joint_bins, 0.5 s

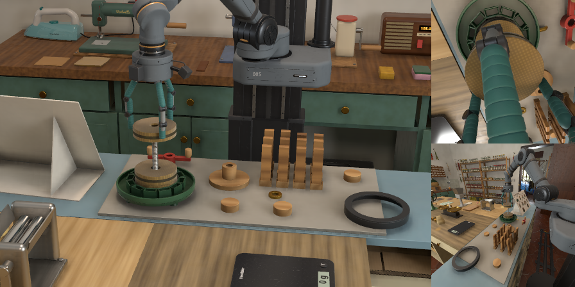R joints 11 24 35 87 -18 68 7, 553 -261 199, 0 0 -100, -87 -50 0, 107. Torso joints 855. Camera 2239 97 894, -91 -11 -40, -12 99 1

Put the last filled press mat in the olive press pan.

121 137 153 144 143 79 141 197 128
